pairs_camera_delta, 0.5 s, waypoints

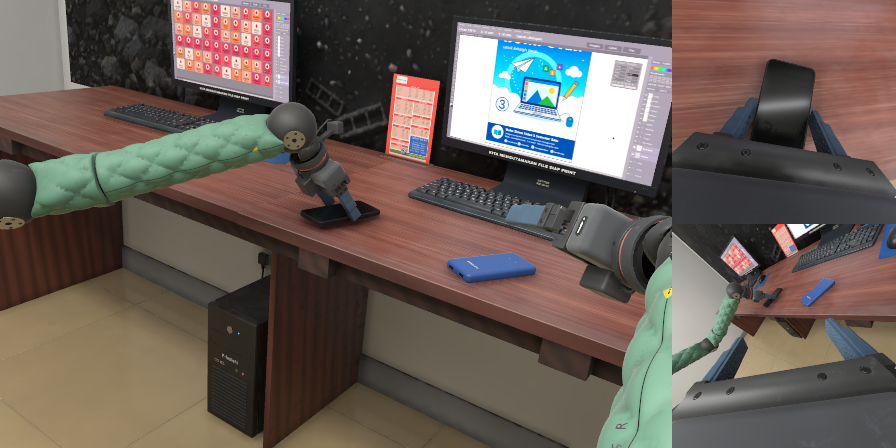R 242 17 680, -22 -8 97, 88 42 23, 110. L 10 -33 1250, 42 65 64, 60 33 -73, 72. Camera 441, 8 -93 -36

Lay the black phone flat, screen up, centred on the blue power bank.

R: position x=+0 y=+0 z=+0 | L: position x=+70 y=-24 z=-65 grip=-12
